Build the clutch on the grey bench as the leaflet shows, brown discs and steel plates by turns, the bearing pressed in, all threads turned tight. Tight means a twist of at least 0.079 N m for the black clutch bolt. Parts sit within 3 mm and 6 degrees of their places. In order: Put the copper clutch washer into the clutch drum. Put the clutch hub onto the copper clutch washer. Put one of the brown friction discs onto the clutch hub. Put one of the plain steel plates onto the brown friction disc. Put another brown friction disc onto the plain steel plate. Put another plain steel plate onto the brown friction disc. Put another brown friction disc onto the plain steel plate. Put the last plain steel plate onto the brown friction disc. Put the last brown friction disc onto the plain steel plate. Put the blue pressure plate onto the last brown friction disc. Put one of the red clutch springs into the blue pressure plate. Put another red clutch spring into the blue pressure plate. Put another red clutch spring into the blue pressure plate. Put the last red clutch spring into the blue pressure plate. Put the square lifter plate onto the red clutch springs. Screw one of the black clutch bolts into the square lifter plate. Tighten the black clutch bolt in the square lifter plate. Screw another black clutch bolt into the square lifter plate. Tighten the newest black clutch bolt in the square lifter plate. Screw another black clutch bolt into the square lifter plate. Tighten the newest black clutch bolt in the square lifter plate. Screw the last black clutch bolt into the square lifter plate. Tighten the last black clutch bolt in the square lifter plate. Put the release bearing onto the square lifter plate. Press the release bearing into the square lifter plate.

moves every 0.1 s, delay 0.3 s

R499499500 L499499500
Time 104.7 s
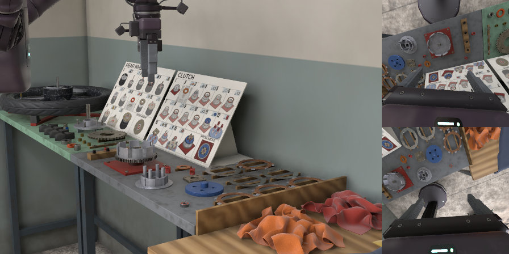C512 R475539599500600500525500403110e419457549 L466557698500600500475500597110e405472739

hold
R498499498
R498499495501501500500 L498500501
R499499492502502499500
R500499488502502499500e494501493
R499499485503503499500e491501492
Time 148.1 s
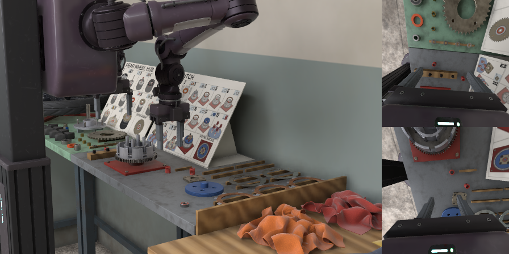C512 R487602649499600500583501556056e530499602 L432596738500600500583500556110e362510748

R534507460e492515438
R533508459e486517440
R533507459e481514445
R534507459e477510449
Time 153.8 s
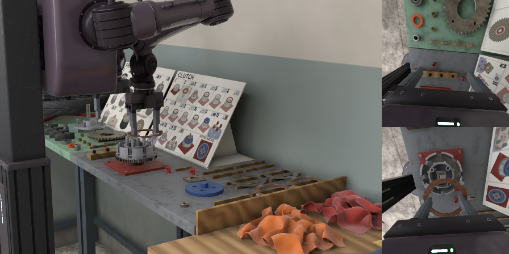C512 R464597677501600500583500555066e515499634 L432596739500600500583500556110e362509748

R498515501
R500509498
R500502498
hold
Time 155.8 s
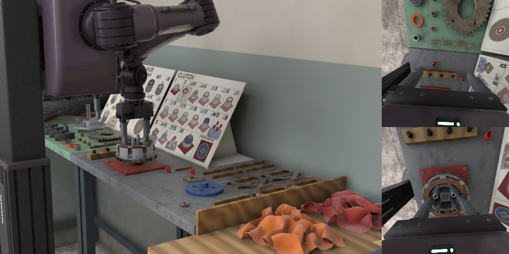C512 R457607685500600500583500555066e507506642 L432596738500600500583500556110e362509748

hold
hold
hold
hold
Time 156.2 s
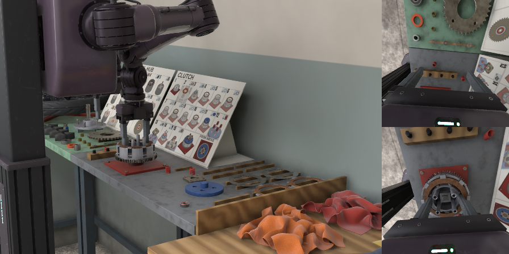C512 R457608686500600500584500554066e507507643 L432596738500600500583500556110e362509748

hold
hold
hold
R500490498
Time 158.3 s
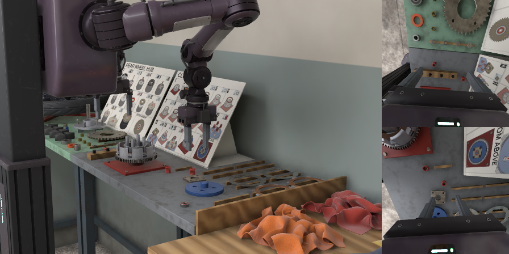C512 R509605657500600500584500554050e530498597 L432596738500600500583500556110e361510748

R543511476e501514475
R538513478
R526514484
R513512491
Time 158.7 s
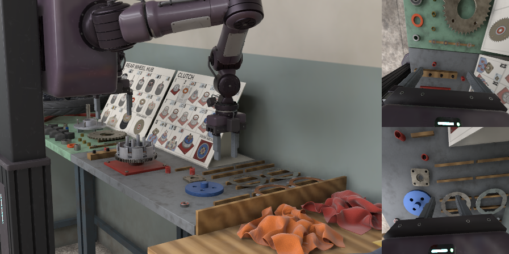C512 R529609646500600500584500555050e531500583 L432595738500600500583500556110e361510748

R505507497e501508498
hold
hold
hold
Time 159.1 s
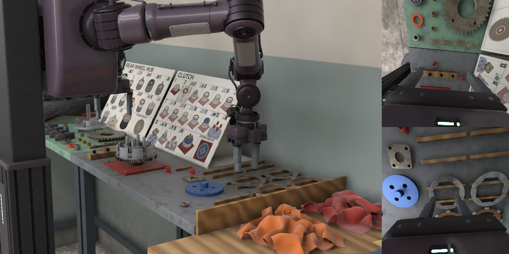C512 R542616639500600500584500554050e531504578 L432595738500600500583500556110e361510748

hold
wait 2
R499500500
hold
hold
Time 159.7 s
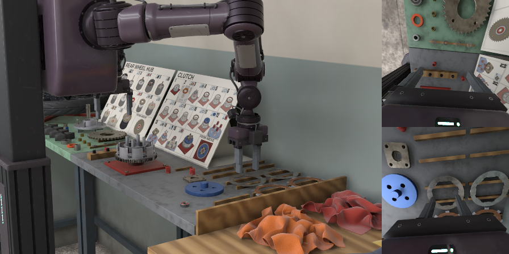C512 R542616639500600500584500554050e531506577 L432596738500600500583500556110e362509748

R499499499
hold
R499503499
R500510500
R500515500
R500515499
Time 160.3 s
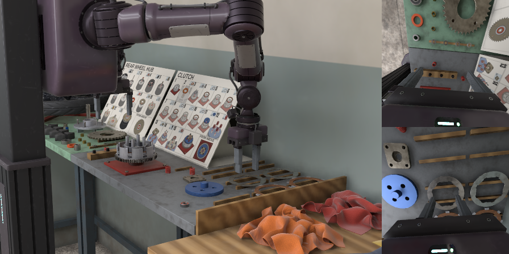C512 R542616639500600500584500554050e531506578 L432596738500600500583500556110e362509748

R499512499501500500515
R499506499
hold
hold
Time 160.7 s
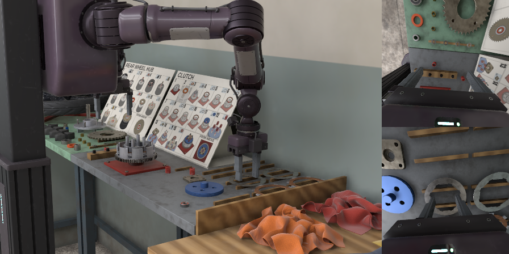C512 R542623639500600500584500554050e532509580 L432596738500600500583500556110e362509748

hold
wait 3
R496492501
R491484504
R479481510
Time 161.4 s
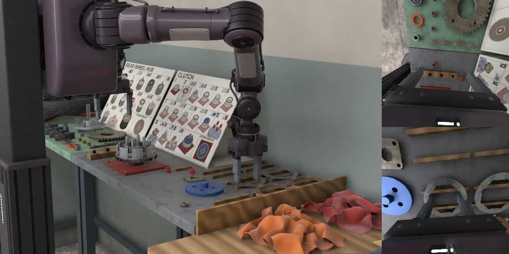C512 R542624639500600501584500554059e532510580 L432596738500600500583500556110e362509748

R467481516e500491514
R459482521 Le503501502
R455483523
R454483525
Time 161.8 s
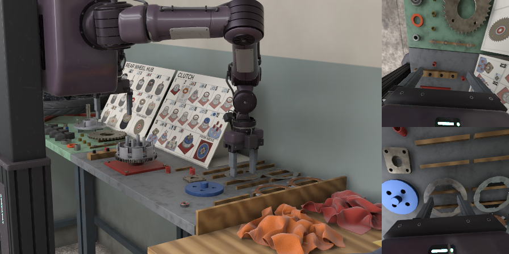C512 R537618642500600501584500554059e532508579 L432595738500600500583500556110e362509748

R453485524
R453485524
R453485523499499500500
R454485523
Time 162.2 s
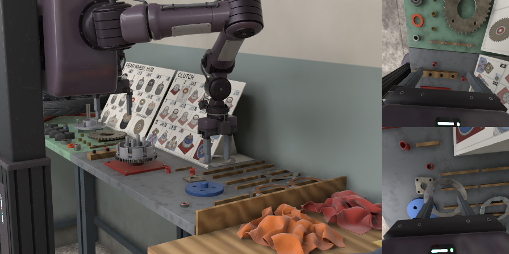C512 R518611652500600501584499554059e532504589 L432596738500600500583500556110e361510748

R454485524
R453485524e487494540
R453485523e480485544
R453487524e476485544
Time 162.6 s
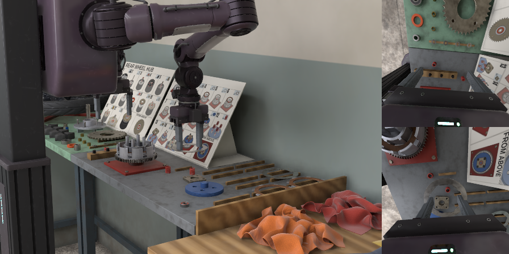C512 R498604663501600500584500555059e529504605 L432596739500600500583500556110e361510748

R453491524e474493542
R455496523e470492540
R458502521e470496536
R469509515e476504527
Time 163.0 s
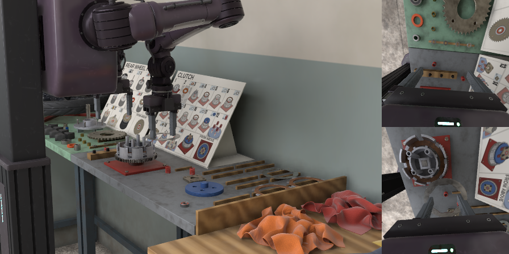C512 R477598675501600500583500555059e521500625 L432596739500600500583500556110e362510748

R480513509e485510517
R491516504
R498515500e500516503
R500509499
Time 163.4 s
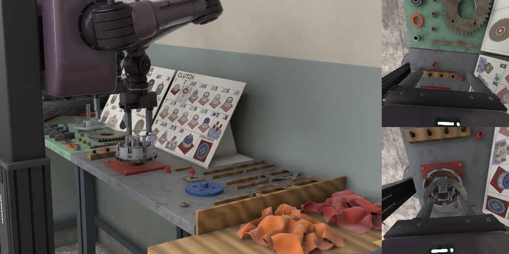C512 R459599684501600499584500555059e508498640 L432596739500600500583500556110e362510748

hold
hold
R500499498
R500499498500499500500
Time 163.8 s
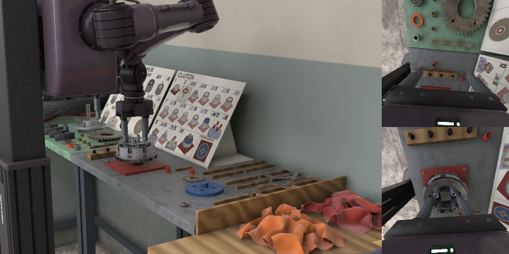C512 R457605686500600500583500555059e507504643 L432596738500600500583500556110e362510748

hold
hold
R500501499
R500503498501500500500
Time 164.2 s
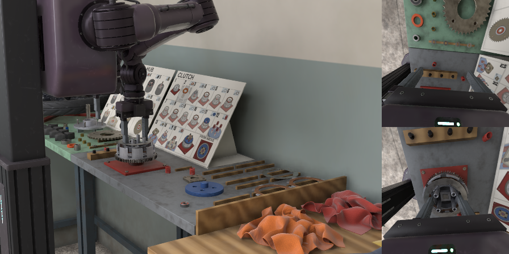C512 R456605686500600500583500556059e507504643 L432596739500600500583500556110e362510748

R500504498
R500504499
hold
hold
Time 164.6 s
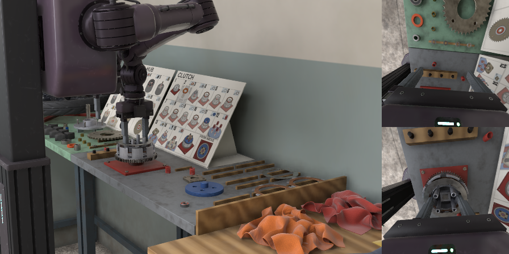C512 R457606685500600500583500556059e507505643 L432596739500600500583500556110e362510748

R500499498500500500490
hold
hold
hold
hold
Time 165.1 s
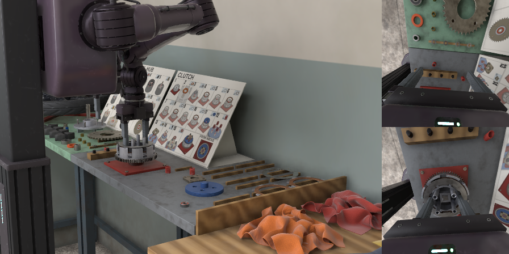C512 R457608685500600500583500556059e507505643 L432596739500600500583500556110e362510748

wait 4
R500500498
hold
hold
hold
R500491499
R500482498500500500507
R503479496
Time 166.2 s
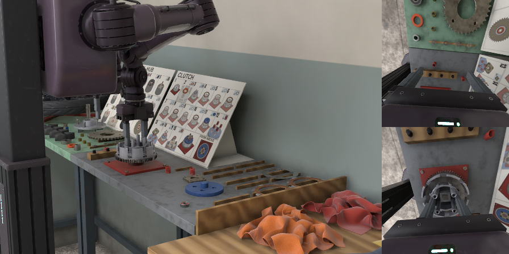C512 R457608685500600500583500556049e507505643 L432596738500600500583500556110e362510748

R509481492
R519485485
R529491479
R536498474
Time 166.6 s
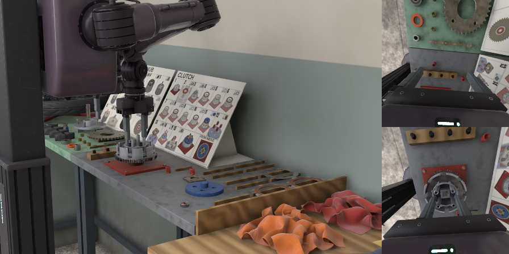C512 R457602685500600500583500556049e508502641 L432596739500600500583500556110e362510748

R540503471e525494463
R541505470e523496461
R541506470e521497458
R541507470500500500500e517498458
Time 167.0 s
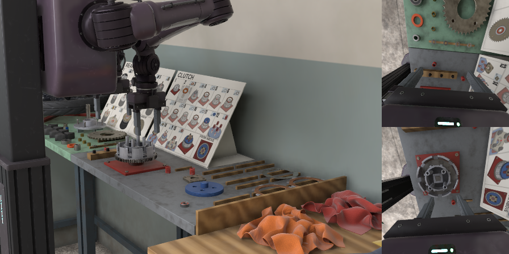C512 R469598677500600500583500556056e518499629 L432596738500600500583500556110e362510748

R541506471e513498459
R541506470e511498457
R541507470e508500458
R541506470e505501459
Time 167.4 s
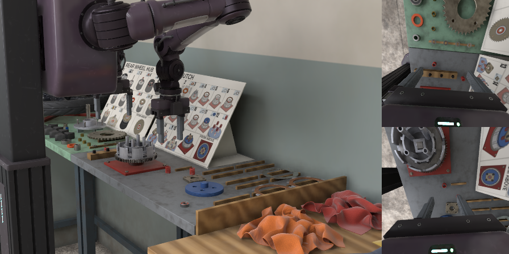C512 R488600664500600500583500556056e527497611 L432596738500600500583500556110e362510748

R541506471e503501460
R541506471e501507461
R542506470e499512462
R542507470e497515464
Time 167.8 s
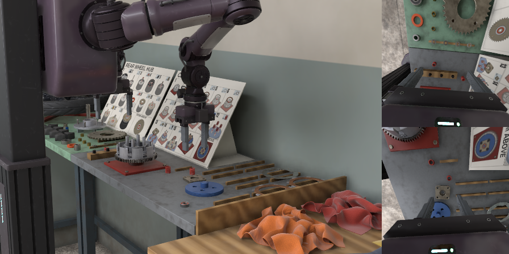C512 R507603651500600500583500556056e531497591 L432596738500600500583500556110e361510748

R541507470e496514467 Le504498501
R541506470
R541506471e495509478
R541507471e495510481
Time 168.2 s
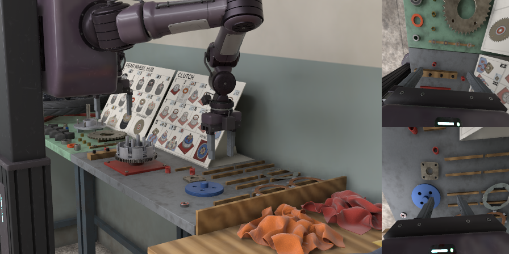C512 R525607638500600500583500556056e530501573 L432596738500600500583500556110e361510748

R540508471e495508485
R536509473e497506492 Le503502500
R532510477e499505496
R522511485e501504502
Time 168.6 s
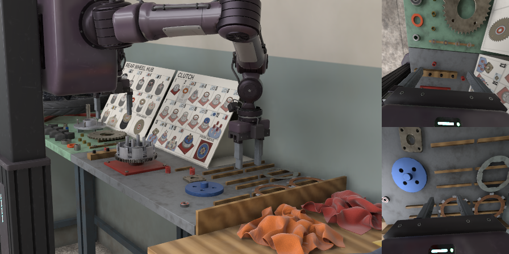C512 R544610625499600500583500556056e528506562 L432595738500600500583500556110e362509748

R511511491e502504505 Le504498501
R504505497
hold
hold
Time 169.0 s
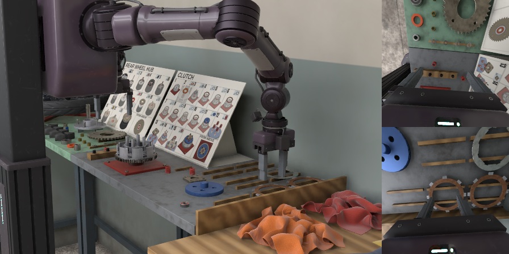C512 R558615615499600500583500556056e527508559 L432596738500600500583500556110e361510748

hold
hold
hold
hold
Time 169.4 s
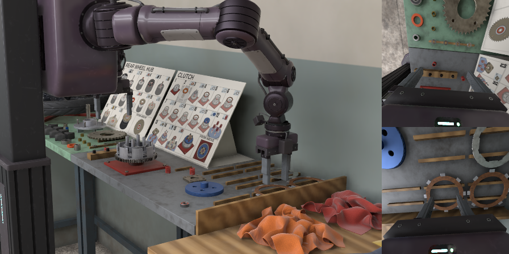C512 R559616614500600500583500556056e527508559 L432596738500600500583500556110e361510748

R499499500
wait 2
R499500500
hold
R498503499500501500500
R497510499
R498515499
R499516499
R499512499500500499515
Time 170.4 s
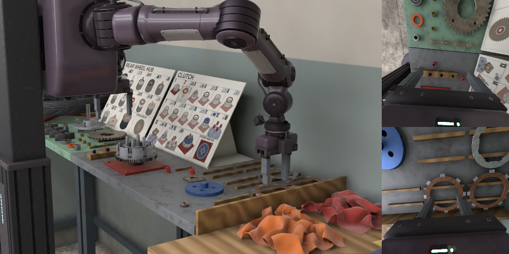C512 R559617615500600500583500555056e527509560 L432595738500600500583500556110e361510748

R498506499
hold
hold
hold
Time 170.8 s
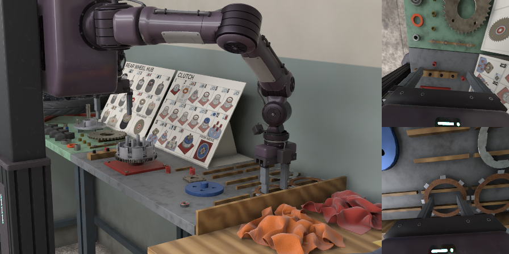C512 R558624615500600500583500555056e528512561 L432595738500600500583500556110e361510748

hold
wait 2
R497493501
R493486504
R483483511
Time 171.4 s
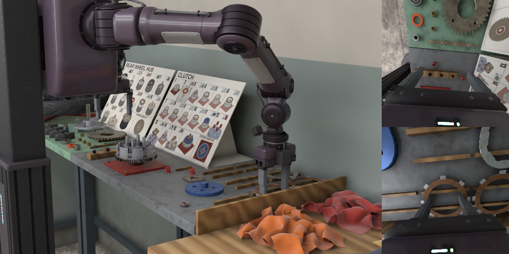C512 R558624615500600500583500555066e528512561 L432595738500600500583500556110e361510748

R472483518
R464485525e503494509
R460487528e505493514
R458488528500500501500
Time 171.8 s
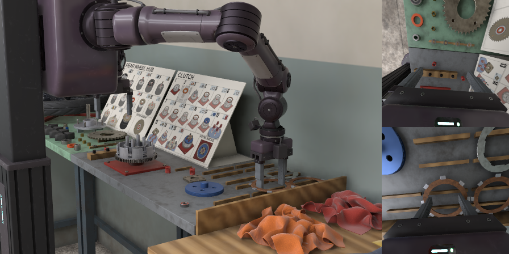C512 R555619617500600500584500555066e527510560 L432595738500600500583500556110e361510748

R459488528
R459489527
R458489528
R459489528e506496532
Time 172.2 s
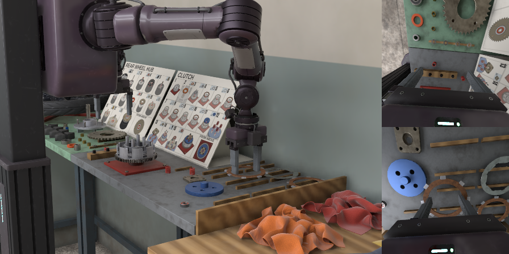C512 R538613629500600500584500555066e529508565 L432595738500600500583500556110e362510748

R459489528
R459488528
R458489527
R459488528e498499542
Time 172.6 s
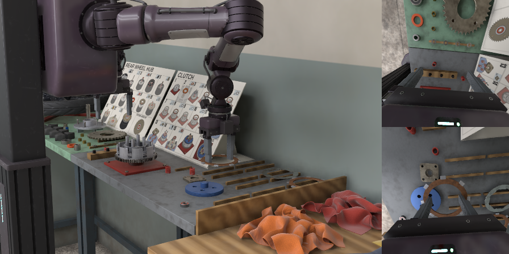C512 R520609642500600500584500555066e531507576 L432595738500600500583500556110e362509748

R459488528e495495545
R459488528e491486547
R459489527e487486547
R459490526e483487546
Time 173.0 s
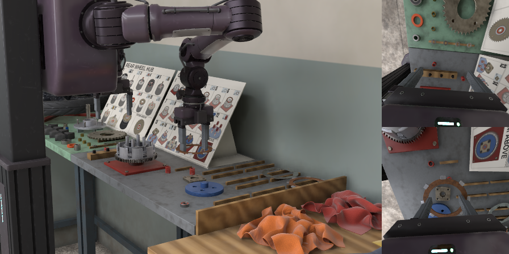C512 R501604655500600500584500555066e532507594 L432596738500600500583500556110e362509748

R459490528e478487547
R459492528e476493544
R458494527e474498541
R461499525e471493538
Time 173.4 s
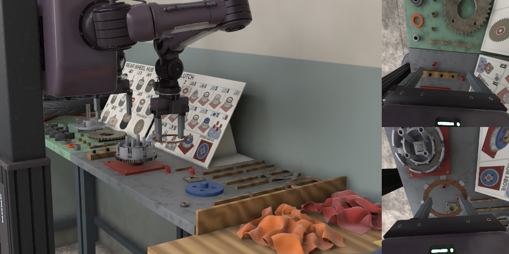C512 R483599668500600500584500555066e526501615 L432596739500600500583500556110e362510748

R465503523e470494534
R474509517
R484514509
R494516503
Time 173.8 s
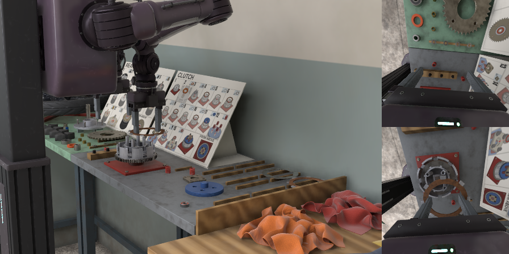C512 R465597680500600500584500555066e514498634 L432596739500600500583500556110e362509748

R499514500e500516503
R500508499
hold
hold
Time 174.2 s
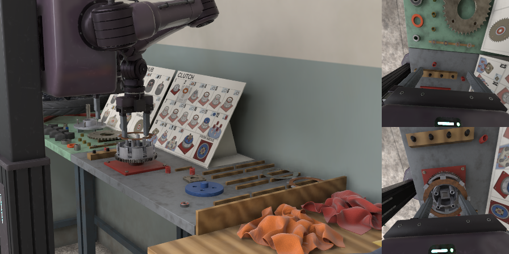C512 R457603686500600500584500555066e507501642 L432596739500600500583500556110e362509748

hold
hold
hold
R501499498
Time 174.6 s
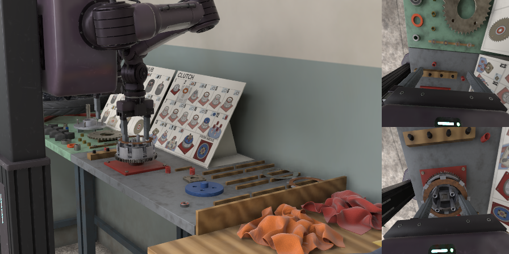C512 R457605686500600500584500555066e507504642 L432596738500600500583500556110e362509748

hold
hold
hold
R499501498
R498503498
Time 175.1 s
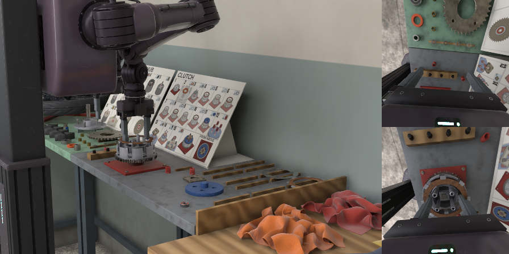C512 R457605686500600500584500555066e507504642 L432596738500600500583500556110e362509748

R498504498
R499505498
R499505498
hold
R500500499
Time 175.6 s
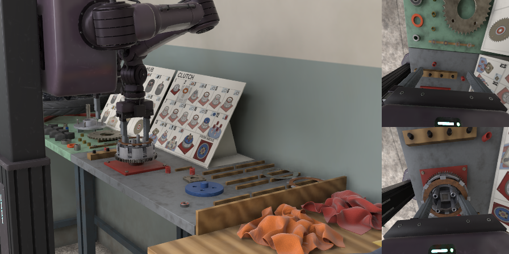C512 R457606686500600500584500555066e507505643 L432596739500600500583500556110e362509748

R500500499500500500490
hold
hold
hold
hold
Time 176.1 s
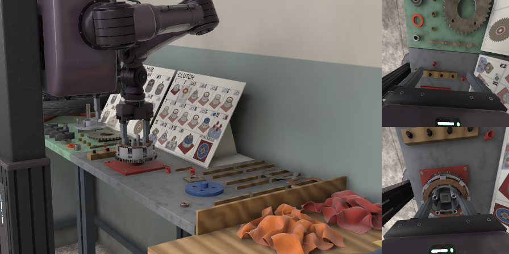C512 R457608686500600500584500555066e507506643 L432596738500600500583500556110e362509748

hold
hold
hold
hold
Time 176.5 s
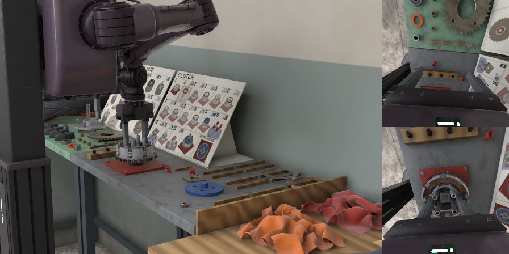C512 R457608686500600500584500555056e507506643 L432596739500600500583500556110e362509748

R500490499
R501482499500500500494
R505479497
R511480495
R524485492
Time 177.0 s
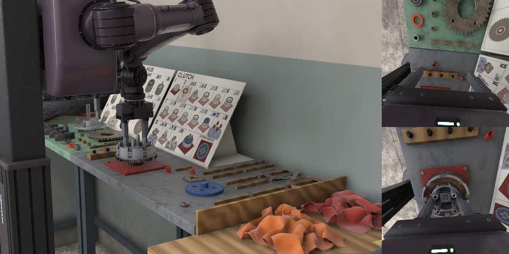C512 R457606686500600500583500555056e507505643 L432596739500600500583500556110e362509748

R536492489
R544498487e521492472
R548503486e520492470
R549505486
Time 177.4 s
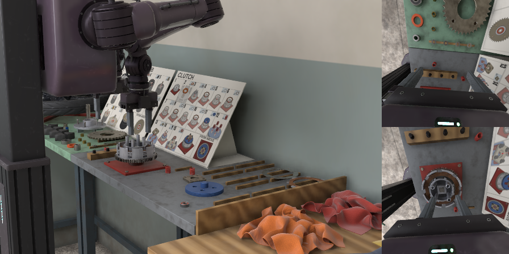C512 R462598684500600500583500555050e512500637 L432596739500600500583500556110e362509748

R549506486
R550507486
R550508486
R550507487
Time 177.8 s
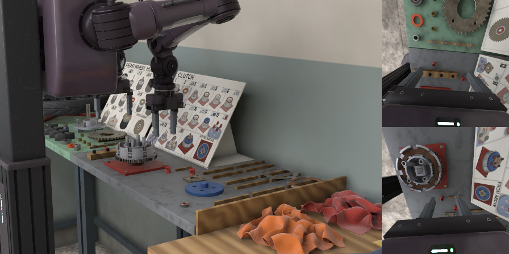C512 R483599679500600500583500555050e521497624 L432596738500600500583500556110e362510748

R549507487e507499480
R549507486
R549507486
R549508485
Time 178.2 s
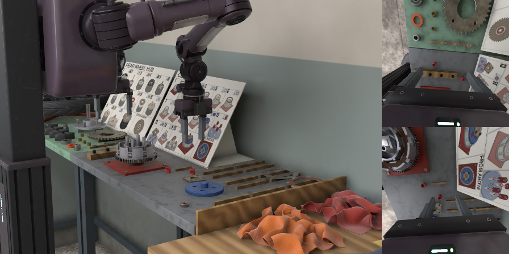C512 R506602673499600500583501555050e527498611 L432596738500600500583500556110e362510748

R549507486
R549507486
R550507486e503511493
R549507486
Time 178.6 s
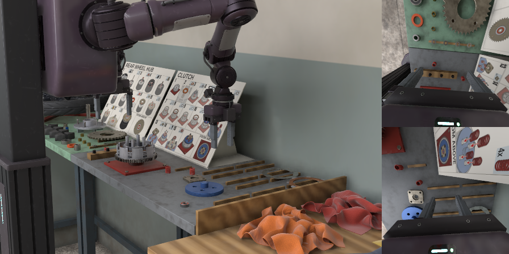C512 R528606667500600500583501555050e529498603 L432596738500600500583500556110e361510748

R548508486e502515500
R545509488e501517505
R539512488e499517510
R526513492
